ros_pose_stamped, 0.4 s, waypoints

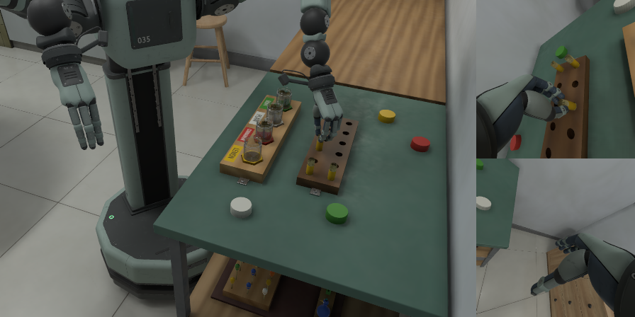R 492 -264 231, 0 0 -100, 100 0 0, 81, tips 13 -10 103, 18 89 104, 3 90 105, -11 90 102. L 527 272 69, 0 0 -100, -100 10 0, 12, tips 13 -25 105, 20 -50 106, 5 -50 106, -9 -34 55. Base. Camera 1187 -352 667, -68 40 -61, 48 87 3
right_pose: {position: {x: 0.4921, y: -0.2639, z: 0.2314}, orientation: {x: -0.707, y: -0.707, z: 0.001, w: 0.001}}
right_gripper: {position: 0.0806}
right_thumb: {thumb_x: 0.0125, thumb_y: -0.0103, thumb_z: 0.1033}
right_index: {index_x: 0.0178, index_y: 0.0890, index_z: 0.1043}
right_middle: {middle_x: 0.0033, middle_y: 0.0896, middle_z: 0.1053}
right_ring: {ring_x: -0.0106, ring_y: 0.0899, ring_z: 0.1022}
left_pose: {position: {x: 0.5268, y: 0.2721, z: 0.0688}, orientation: {x: 0.673, y: -0.740, z: -0.001, w: 0.001}}
left_gripper: {position: 0.0119}
left_thumb: {thumb_x: 0.0125, thumb_y: -0.0253, thumb_z: 0.1047}
left_index: {index_x: 0.0203, index_y: -0.0499, index_z: 0.1060}
left_middle: {middle_x: 0.0050, middle_y: -0.0499, middle_z: 0.1059}
left_ring: {ring_x: -0.0087, ring_y: -0.0337, ring_z: 0.0553}
base: {forward: 0.0000, left: 0.0000, turn_left: 0.000}

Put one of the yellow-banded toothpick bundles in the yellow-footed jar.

right_pose: {position: {x: 0.4923, y: -0.2640, z: 0.2313}, orientation: {x: -0.707, y: -0.707, z: 0.000, w: 0.001}}
left_pose: {position: {x: 0.5268, y: 0.2718, z: 0.0776}, orientation: {x: 0.673, y: -0.740, z: -0.001, w: 0.002}}
left_gripper: {position: 0.0000}
left_thumb: {thumb_x: 0.0135, thumb_y: -0.0313, thumb_z: 0.1031}
left_index: {index_x: 0.0196, index_y: -0.0457, index_z: 0.1044}
left_middle: {middle_x: 0.0050, middle_y: -0.0468, middle_z: 0.1043}
left_ring: {ring_x: -0.0087, ring_y: -0.0337, ring_z: 0.0533}
base: {forward: -0.0001, left: 0.0002, turn_left: 0.000}
